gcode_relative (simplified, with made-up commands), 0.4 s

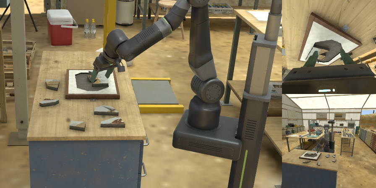R 513 143 991, 41 -24 -88, 50 87 0, 73. Base. Camera -173 1927 1770, 24 -88 -41, -95 -29 6

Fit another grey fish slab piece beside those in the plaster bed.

G91 G1 X-26.4 Y52.7 Z-4.2 A0.3 B0.7 C16.2 S72.9
